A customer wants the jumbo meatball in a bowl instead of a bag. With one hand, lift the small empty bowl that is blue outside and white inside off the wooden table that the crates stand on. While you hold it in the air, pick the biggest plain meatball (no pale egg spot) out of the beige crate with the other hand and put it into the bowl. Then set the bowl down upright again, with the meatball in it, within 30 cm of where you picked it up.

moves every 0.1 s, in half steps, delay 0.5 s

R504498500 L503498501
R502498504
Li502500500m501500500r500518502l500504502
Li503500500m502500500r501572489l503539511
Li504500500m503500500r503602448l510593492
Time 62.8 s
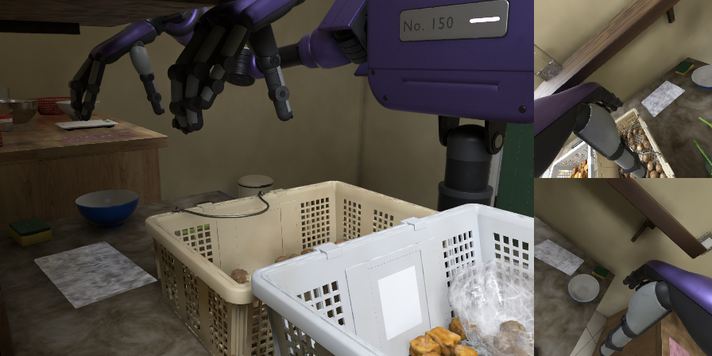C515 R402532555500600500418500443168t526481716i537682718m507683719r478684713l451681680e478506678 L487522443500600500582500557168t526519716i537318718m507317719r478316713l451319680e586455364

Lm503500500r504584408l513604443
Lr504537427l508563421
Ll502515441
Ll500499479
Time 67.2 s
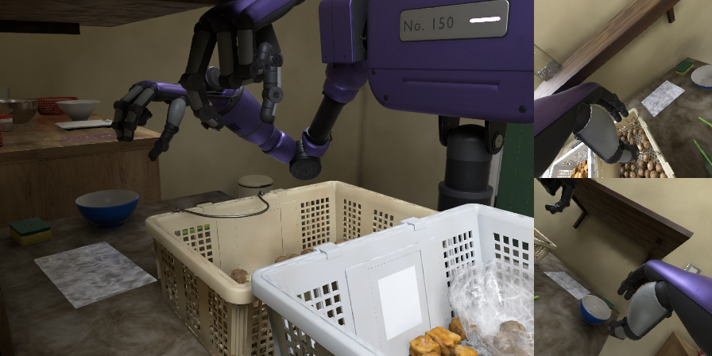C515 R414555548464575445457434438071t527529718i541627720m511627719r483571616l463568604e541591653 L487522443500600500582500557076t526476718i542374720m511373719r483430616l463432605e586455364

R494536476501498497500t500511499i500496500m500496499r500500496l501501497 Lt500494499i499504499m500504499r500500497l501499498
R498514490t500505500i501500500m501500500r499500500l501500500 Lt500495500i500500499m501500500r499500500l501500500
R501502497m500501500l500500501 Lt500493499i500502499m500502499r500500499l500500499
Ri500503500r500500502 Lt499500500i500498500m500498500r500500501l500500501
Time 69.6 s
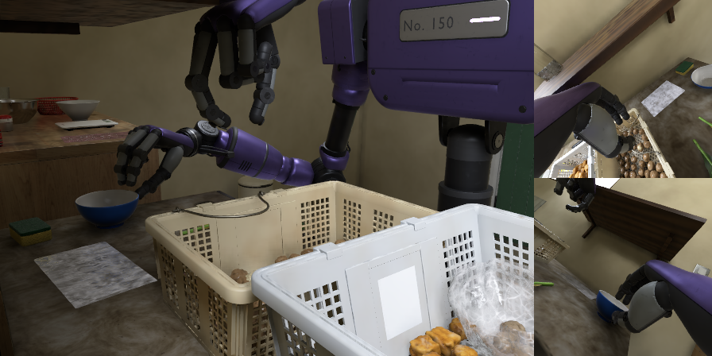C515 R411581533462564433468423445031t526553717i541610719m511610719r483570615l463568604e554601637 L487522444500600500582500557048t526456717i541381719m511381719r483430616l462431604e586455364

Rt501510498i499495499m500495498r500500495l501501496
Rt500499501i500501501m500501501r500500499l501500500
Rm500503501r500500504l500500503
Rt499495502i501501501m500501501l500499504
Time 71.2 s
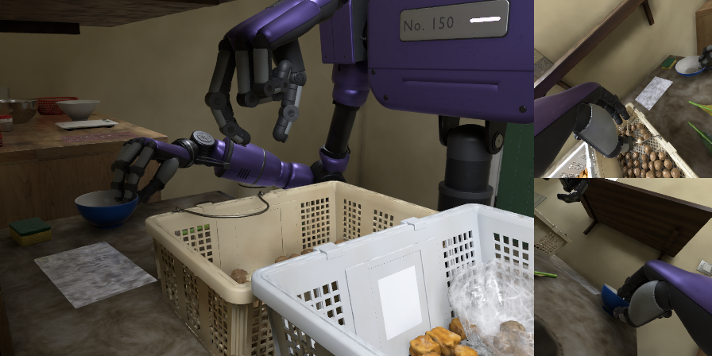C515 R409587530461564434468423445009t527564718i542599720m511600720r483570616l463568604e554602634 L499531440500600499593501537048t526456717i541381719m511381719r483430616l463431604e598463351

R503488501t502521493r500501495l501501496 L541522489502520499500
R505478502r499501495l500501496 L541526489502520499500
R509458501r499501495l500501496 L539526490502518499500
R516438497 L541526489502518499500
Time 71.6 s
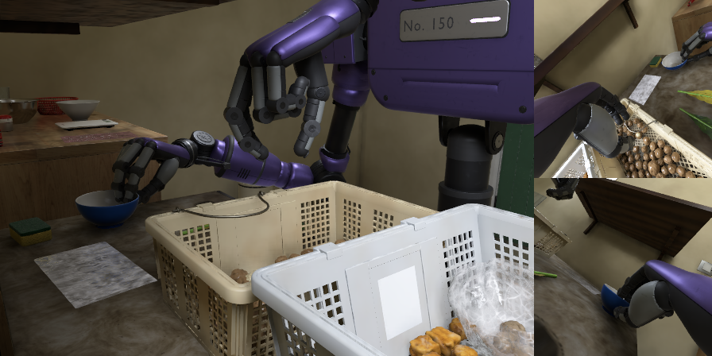C515 R409587530461564434467423445004t526565717i541595719m510597718r483570610l463570599e554602634 L507537438500600499598500521048t526456717i541381719m511381719r483430616l462431604e609468343

R525422493r500501496l500501496 L541526489502520499500
R535414491e476496499 L542526491500520500500
R550422485499492503500r500502497l500501497e478496501 L537524491499520498500
R566438481497484503500 L535524491501520497500
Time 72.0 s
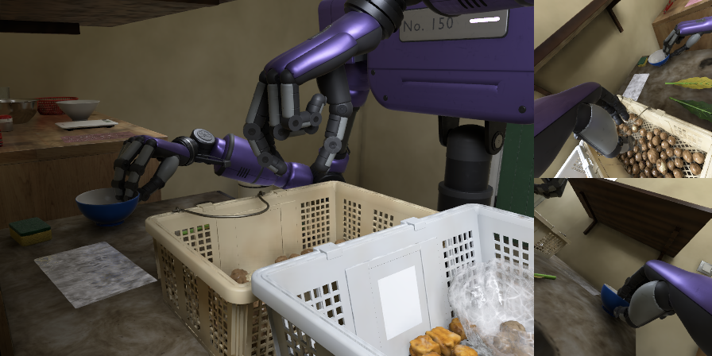C515 R410583530462564434467424444005t526565717i541595719m511597719r483571603l462571593e553602634 L515543435499600500600501506048t526456717i541381719m511381719r483430616l463431604e620473337

R579462475496476502500r499503499 L529524492502518499500
R588480471496470500500 L528526494502518499500
R591490470496466500500 L526528495502516499500e534520492
R593494469496466500500 L522530495502510499500
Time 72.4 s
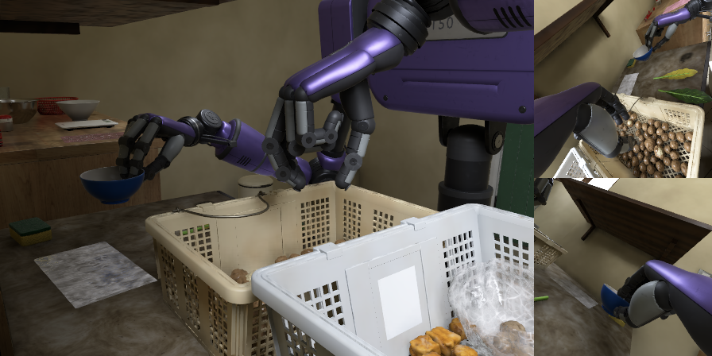C515 R418566528463565434468424443004t526565717i541595719m511597718r483572599l462573589e550600638 L524549433499600499599501490048t526456717i541381719m511381719r483430616l463431604e632479332

R595496468497466499500e477498497 L516536497502504499500
R595496468497466499500e473500494 L511542500
R592496467498466496500e468498492 L503544503
R593496469498466496500 L496542506
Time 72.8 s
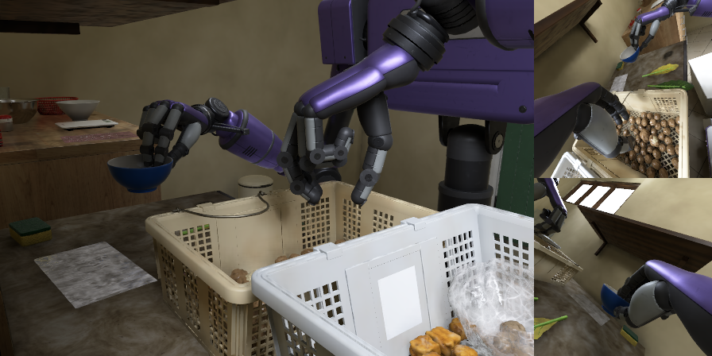C515 R436561521475565428480424438004t526565717i541595719m511597719r482575598l461573589e550598643 L530555431499600499597500475048t526456717i541381719m511381719r483430616l462431604e642482329

R580494472497470499500 L495534504
R560496478497478499500 L497526503
R537496489497486497500 L498514505
hold
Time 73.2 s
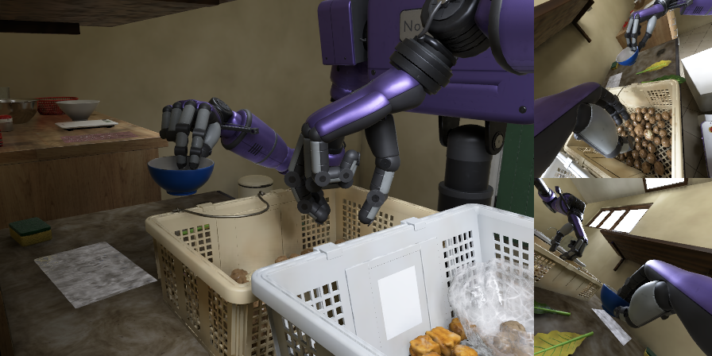C515 R458561514492565424495424435005t526565717i541595719m511597719r482575598l461573589e550598644 L532564431500600500596500473048t526456717i541381719m511381719r483430616l462431604e645488328

hold
hold
R501498502497498499500 L497516503
L492534508
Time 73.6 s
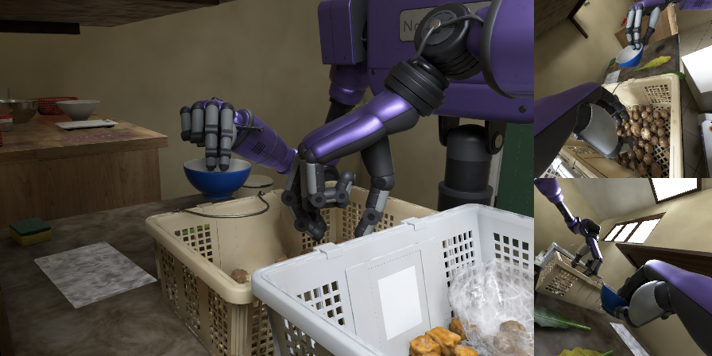C515 R472560509504565424505424435004t526565717i541595719m511597719r482575598l461573589e548597645 L530570431500600500596500474048t526456717i541381719m511381719r483430616l462431604e643492329

L489552509e476530510
L484556509498500501500
R503496501497500499500 L489552509
L495542509
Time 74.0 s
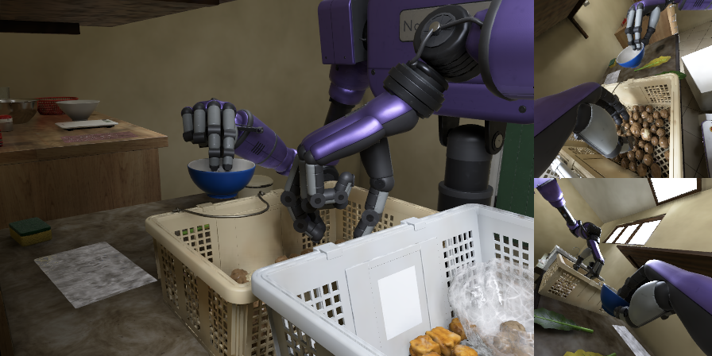C515 R472560509505564424505423436004t526565717i541595719m511597719r482575598l461573589e548597644 L530571432500600500596500474048t526456717i541381719m511381719r483430616l462431604e643492329

L497534503
L499530503
L499522503
L502516504m500500501
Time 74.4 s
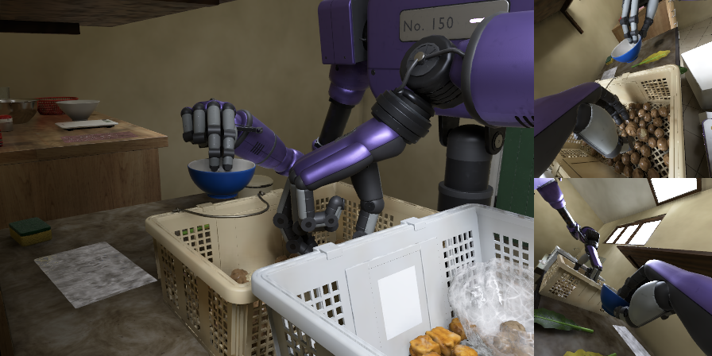C515 R472560509506564424505423436004t526565717i541595719m511597719r482575598l461573589e547597644 L527583433501600500596499473048t526456717i541381719m511381719r483430616l463431604e638499331

L503512503t501500501i500499501
Lm500498502
Lt501502501
Li501499500
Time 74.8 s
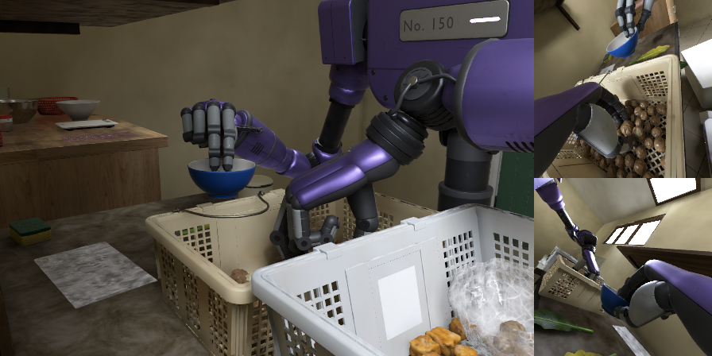C515 R472560509506564424505423436004t526565717i541595719m511597719r482575598l461573589e547597644 L526589434500600500596500473047t526455717i541381719m511382718r483430616l462431604e637503332

Lt500503500m501497501
Lt500495500i500505500m500504500
Lt500495500m500505500
Li499505500
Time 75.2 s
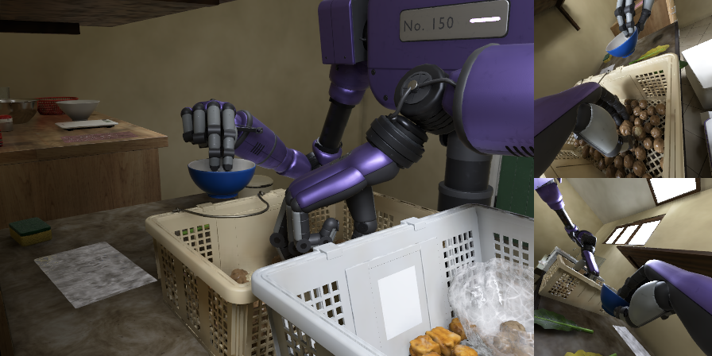C515 R472560509506564423505423436004t526565717i541595719m511597719r482575598l461573589e548597644 L525589434500600500596500473045t526453718i541381720m511382719r483430616l462431604e638504332

Li500502499m501500500
Lt501492498i499504499m500502499r500499497l501500497
Lt501487497i499506499m500504499r500500495l501499495
L503502501t501486497i499507499m500505499r500500495
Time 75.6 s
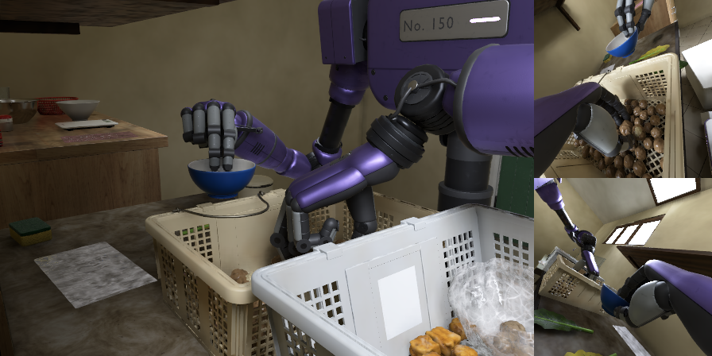C515 R472560509506564423505423436004t526565717i541595719m511597719r482575598l461573589e548597644 L525589434500600500596500473039t526450718i542385720m511386719r483430616l462431604e638504332

L503494501r500500495l501499496
L504482500t501489497r500499495l501499496
L506468499t500491498i499505499r500499495l501499496e495478498
L510450498t500493498r500499495l501499496e501464493
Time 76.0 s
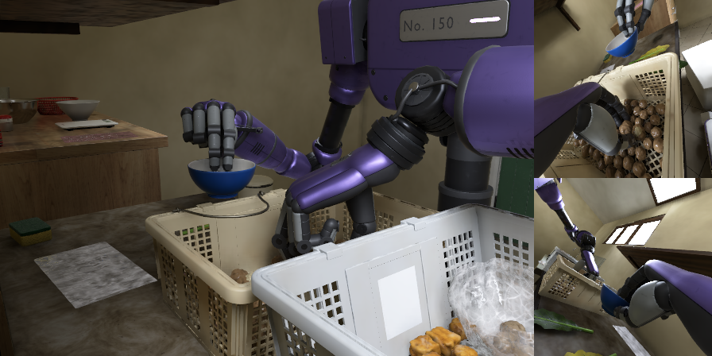C515 R472560509506564423505423436004t526565717i541595719m511597719r482575598l461573589e548597644 L525590434499600500596501473033t527448717i541387719m511389718r483430613l463431601e638504332

L515432496t500494499i499504499r500499495l500499496e506460493
L518424492t500495499m500503500r499499495l500499496e511454491
Ri499492497r500501499 L518422492t500496499m500502500r499499496l500499496
L517432495i500503499r499498497l500499497
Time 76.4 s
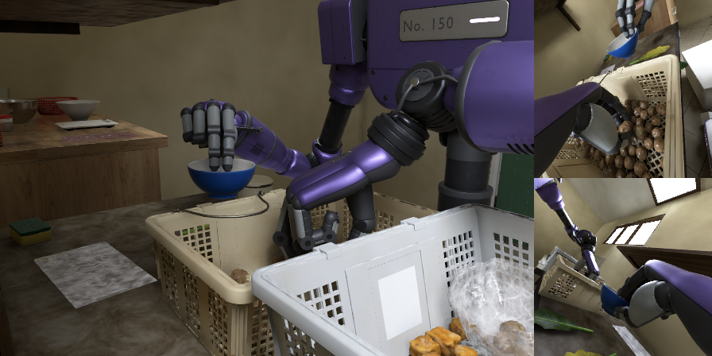C515 R472560509506564423505423436004t526565717i541595719m511597719r482575598l461573589e548597644 L526586434500600500596500473028t527444716i541389719m511389718r483429606l463429596e638502331

L514448496t501497500r500497499l500499499
L508468499t501497500i500502500m500501500r500498501l501500501
L504486500t500497500r500499503l501501503
Lt500497499r500501504l501502504
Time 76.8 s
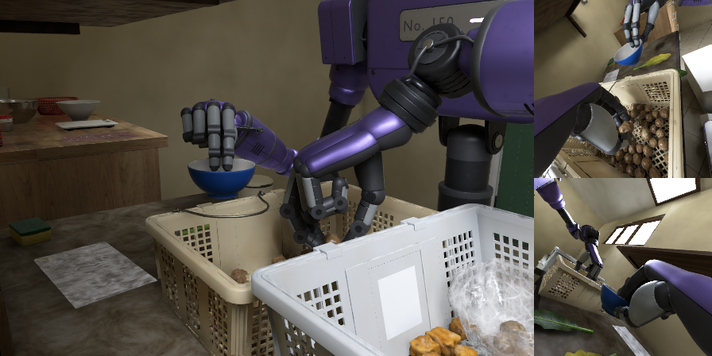C515 R472560509506564423505423436004t526566717i541595719m511597719r482575598l461573589e548597644 L529571432499600500596501474030t526445717i541389719m511389719r483428600l462428591e642492329

Lr500501505l501502504
Lr500501505l501502504
L504484500t500497500r500501505l501501505
L510460498r500501505l501501504
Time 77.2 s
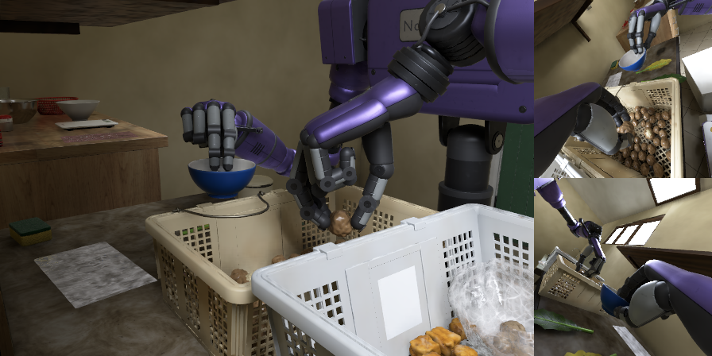C515 R472560509506564423505423436004t526566717i541595719m511597719r483575598l461573588e548597644 L531564431499600500596500473032t526447718i542388720m511389719r483426601l462428591e644488329

L513432499t500497500i500502500r500501504l501501504e507464497
L512412503r500501503e500450500
L493414520500498500500l500500502e469456509
L467436545499494498500r500500502e422468520
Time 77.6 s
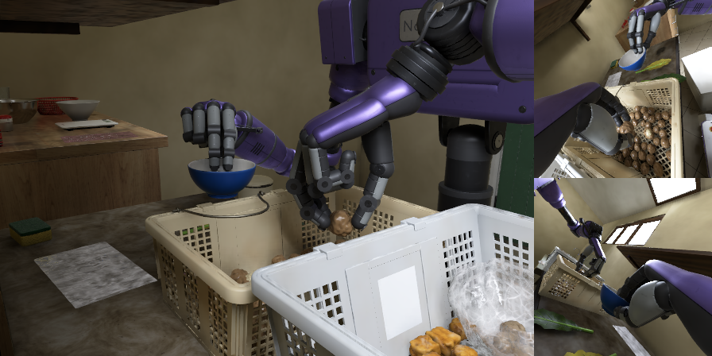C515 R472560509506564424505423436004t526566717i541595719m511597719r483575598l461573588e548597644 L531563431500600500596500473033t526448718i542388720m511389719r483428607l462430597e643487329

L445464565498492496500l501500501e384476534
L435484576498490496500l501500501e373482544
L434494578500490500500
L434498578499490503500
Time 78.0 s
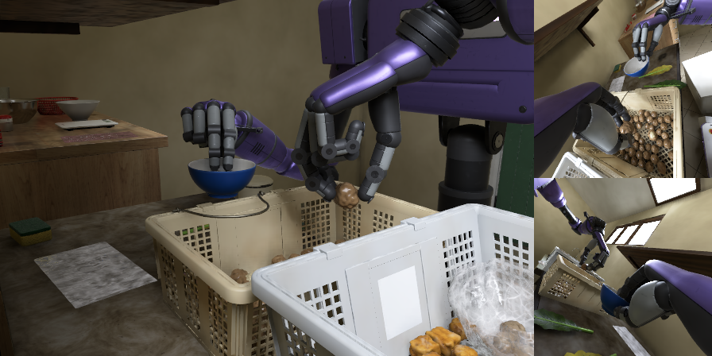C515 R472560509506564423505423436004t526566717i541595719m511597719r483575598l461573588e548597644 L532546432498600500597502474034t526449718i542388720m511389719r483429612l463431601e644478329

L431498577500490504500r500501501
L432498579500492504500l500500501e400504562
L434498578500492504500e409500563
L433498577501490506500e415510565
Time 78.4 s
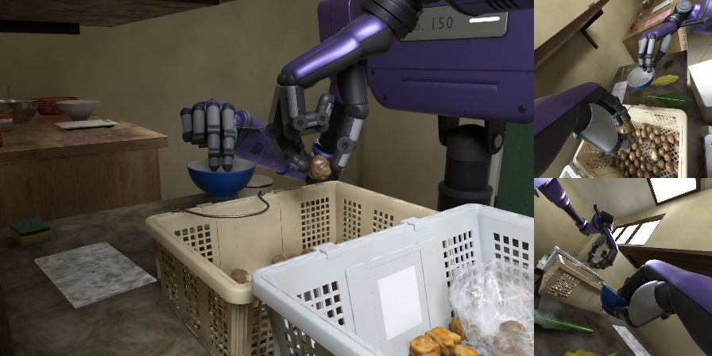C515 R472560509506564424505423436004t526566717i541595719m511597719r483575598l461573588e548597644 L519542446502600500598498481034t526449719i542388720m511389719r483429613l463431602e619472338

L433498577501490506500e420514567
L433500577502490504500e425512569
L430498576502490506500e429510574
L433502577501490506500e434518574
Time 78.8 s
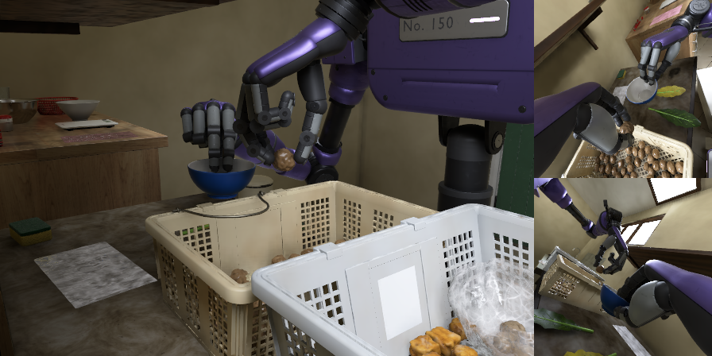C515 R472560509506564424505423436004t526566717i541595719m511597719r483575598l461573588e547597644 L504542463502600499599497488034t526449719i542388720m511389719r483430614l463431603e595469352

L439514572501490506500e442526568
L446526562501492508500e457528553
L464544544
L483558520
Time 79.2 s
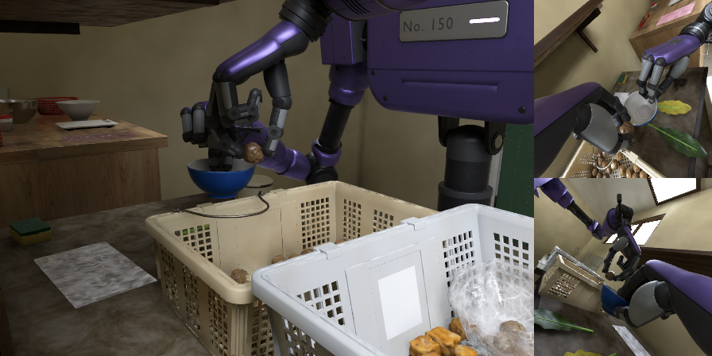C515 R472560509506564424505423436004t526566717i541595719m511597719r483575598l461573588e547597644 L488542479503600500600497496034t526449719i542388720m511389719r483430614l463431603e577468369

L497562503
L504552498
L504536500e505536487
L503524503e503524492
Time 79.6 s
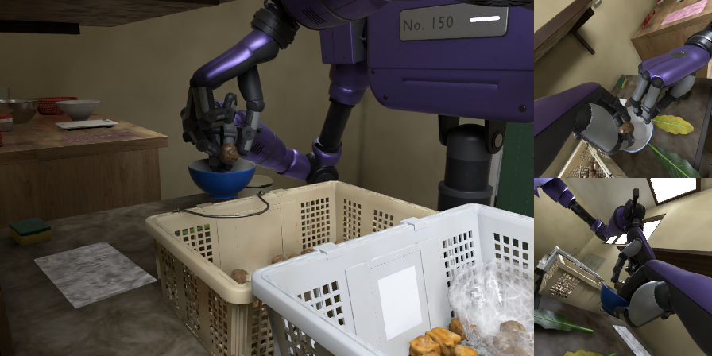C515 R472560509506564423505423436004t526566717i541595719m511597719r483575598l461573588e548596644 L477547491503600499600497502034t526449719i542388720m511389719r483430614l463431603e566470384

L503514501
hold
hold
hold
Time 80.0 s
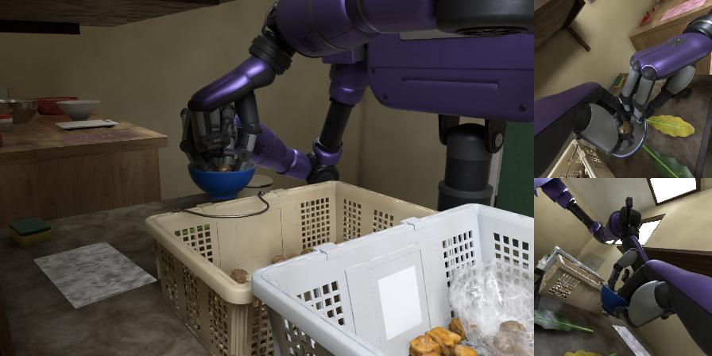C515 R472560509506564424505423436004t526566717i541595719m511597719r483575598l461573588e548597644 L476558492500600500600500502034t526449719i542388720m511389719r483430614l463431603e565478384

L501500502
hold
hold
Lt501498499i499501499m500499500
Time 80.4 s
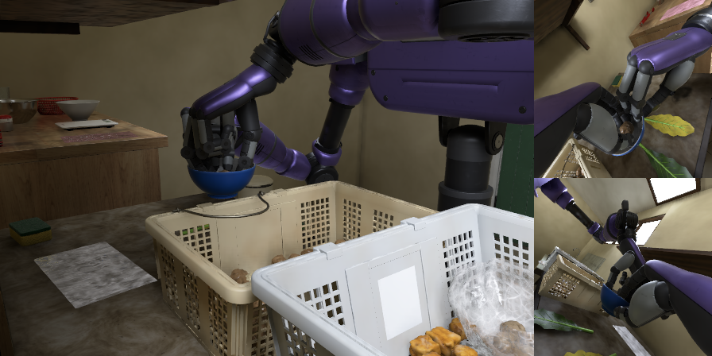C515 R472560509506564424505423436004t526566717i541595719m511597719r483575598l461573588e547597644 L476560492500600500600500502034t526449719i542388720m511389719r483430614l463431603e566478383

Lt501501499i499497499m500497500r499500501l501500501
Lt500503499i500495499m500495500
Lt500503500i500496500m500495500r500500501
Lt500503500m500495500
L503496501t500503500m500495501
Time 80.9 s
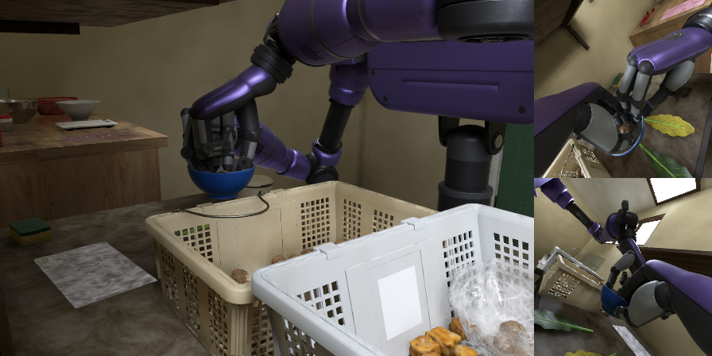C515 R472560509506564424505423436004t526566717i541595719m511597719r483575598l461573588e547597644 L476561492500600500600500502034t526449719i542388720m511389719r483430614l463431603e566479383

L503478501t500504500m500495501
L503456501m500495501
L504434500t500501500
R499496503 L513424501t500499500m500501500e507466495
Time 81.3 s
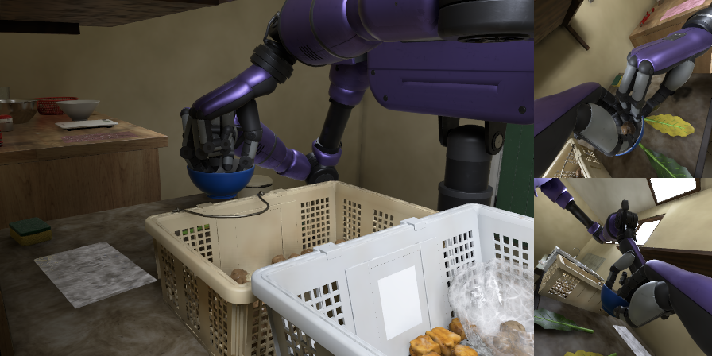C515 R472560509506564424505423436005t526566717i541596719m511597719r483575598l461573588e547597644 L476561492500600500600500502039t526451718i542384719m511386719r483430615l463431604e566479383

R479502511498508501500 L535424496m500502500e516460482
R454506520498516501500 L559430490m500502500
R430512530496522500500 L582444484
R415518534496528500500 L592458482
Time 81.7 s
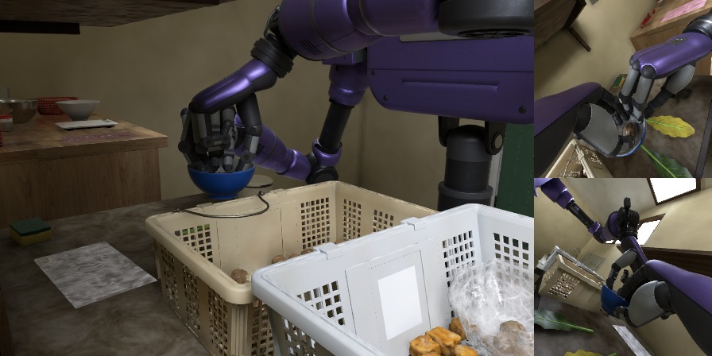C515 R472560509506564424505423436004t526566717i541595719m511597719r483575598l461573588e547597644 L476554492499600500600501502046t526454718i541383720m511381719r483430615l463431604e566475383

R407518538496530502500e498514481 L581472487
R407516538497532503500t503522493e495514478 L560480492e520492476
R407516538499532503500e497512473 L532492497
R407516538499532503500e497510468 L511496500
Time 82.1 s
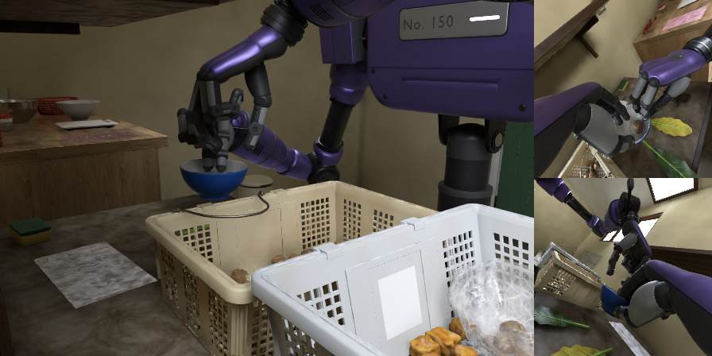C515 R465561511500564423500423436004t526566717i541595719m511598719r483575598l461573588e550597644 L485539490498600500600502502044t526453718i541383720m511383719r483430615l463431604e571465378

R408516535497532503500e498510466
R408520535497534503500e497512462
R416524532497530503500e498514460
R428532529497526503500e495514459
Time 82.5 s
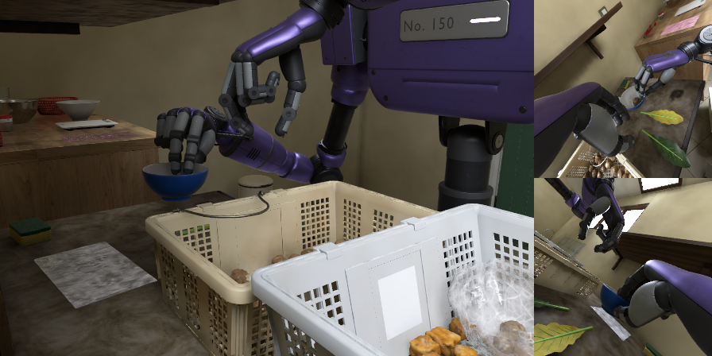C515 R443566519483562424487422439004t526566717i541595719m511598719r483575598l461573588e552599641 L500533487497600501600503502044t526453718i541383720m511383719r483430615l463431604e576462372

R446544521e495510463
R463554516500508504500e492508471
R480546509e494506476
R493534505e496506480
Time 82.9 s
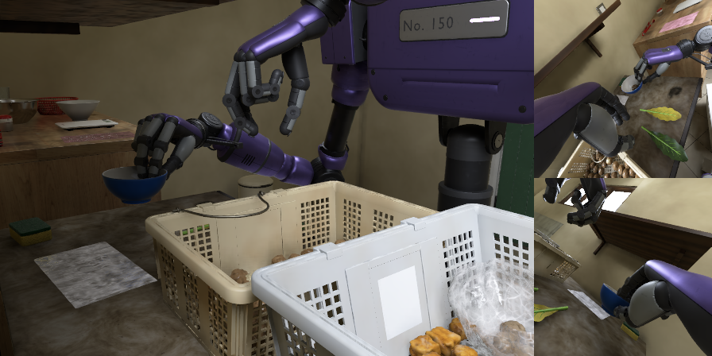C515 R422571526467562428474421444004t526566717i541595719m511598719r483575598l461573588e553601636 L500533487500600500600500502044t526453718i541383720m511383719r483430615l463431604e576461373

R501520502e495504483
R503512501e493502488
R503504501e487500490
Re485500491
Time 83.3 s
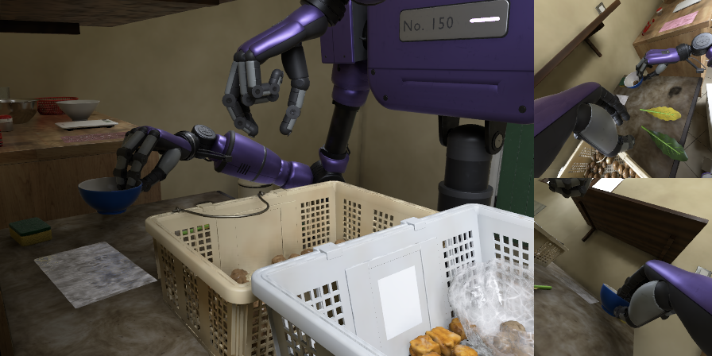C515 R410581530461561431471420447004t526566717i541596719m511598719r483575598l461573588e554603632 L500533487500600500600500502044t526453718i541383720m511383719r483430615l463431604e576461373

hold
hold
R501500502500500500500t501511497i499496499m500495498
Rt500499500i500499500m500499500l500500501
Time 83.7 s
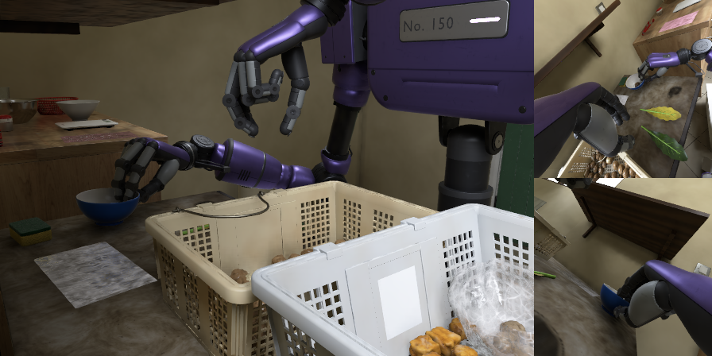C515 R409586530460560431471420447004t526566717i541595719m511598719r483575598l461573588e555603631 L500533487500600500600500502044t526453718i541383720m511383719r483430615l463431604e576461373

Rt500499500i500501500m500501500l500500501
Rt500498500i500502500m500503500l501500500
Rt500497500i500504500m500504500l501500500
R503498503t500492500i500510501m500508500r500499503l501499503
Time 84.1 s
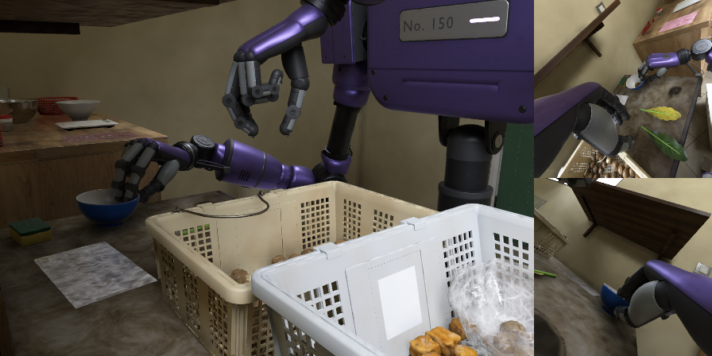C515 R409587530460561432470421447004t526566717i541596719m511598719r483575598l461573588e555603631 L500533487500600500600500502044t526453718i541383720m511383719r483430615l463431604e576461373

R506488508t500482500i500515500m500515500r501494506l500499506
R510476513t500485500i500516499m500515500r500499508l501498505
R513462520t500491500r500499505l502497509
R517454525r499502508l501499506
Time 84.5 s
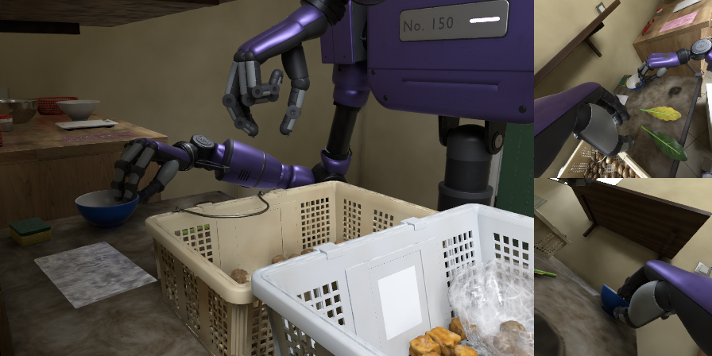C515 R409587530460561432470421447010t526563717i542599720m511600719r483575598l461573589e555603631 L500533487500600500600500502044t526453718i541383720m511383719r483430615l463431604e576461373

R520436533500500500500l500501505
R524420540r500500503l500500503
R527410543r500499503e474484531
R526414541l501499502
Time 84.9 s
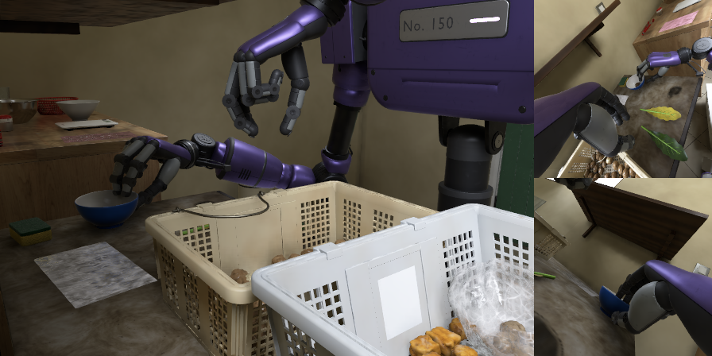C515 R410583532460561431470420447043t526546717i542615719m511616719r483572605l461571595e556602633 L500533487500600500600500502044t526453718i541383720m511383719r483430615l463431604e576461373

R520430533r500499503l501499502
R514452522r500499502
R506476513r500499502
R502492504r500499501
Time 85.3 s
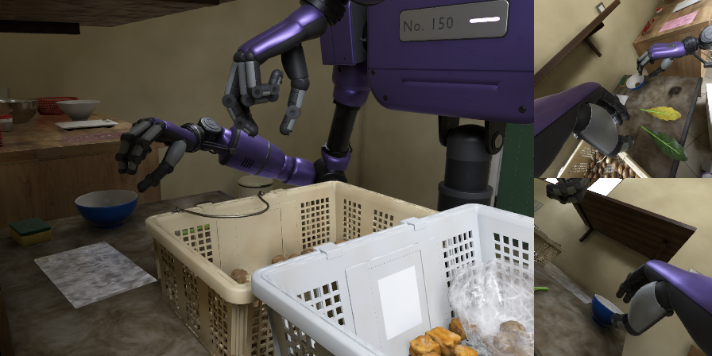C515 R415569540459561432470421447046t526545717i542618719m511618719r483573611l462570602e556600641 L500533487500600500600500502044t526453718i541383720m511383719r483430615l463431604e576461373

hold
hold
hold
hold
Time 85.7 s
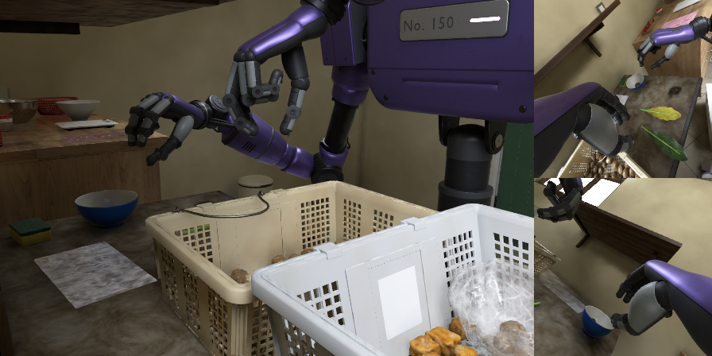C515 R419555546459561432470421447046t526545717i542618719m511618719r483571615l462569604e554597647 L500533487500600500600500502044t526453718i541383720m511383719r483430615l463431604e576461373

hold
hold
hold
hold
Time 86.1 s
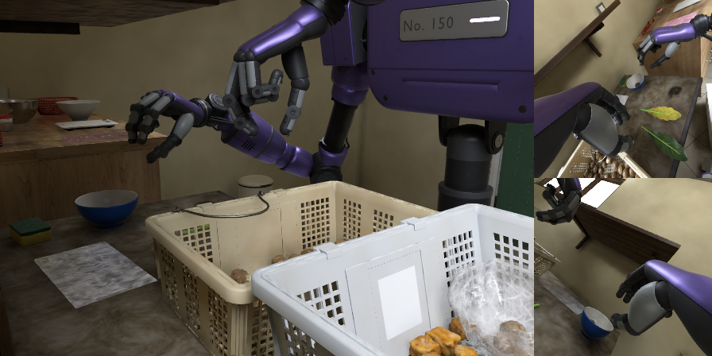C515 R418555546460561432470421447046t526545717i542618719m511618719r483570615l462569604e554597647 L500533487500600500600500502044t526453718i541383720m511383719r483430615l463431604e576461373

hold
hold
hold
hold
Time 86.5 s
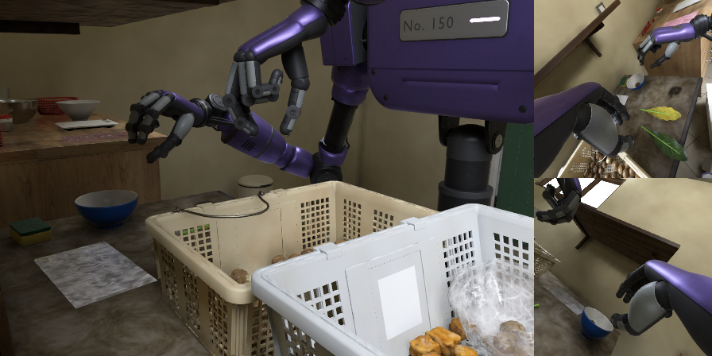C515 R418555546460561432470421447046t526545717i542618719m511618719r483570615l462569604e554597646 L500533487500600500600500502044t526453718i541383720m511383719r483430615l463431604e576461373

hold
hold
hold
hold
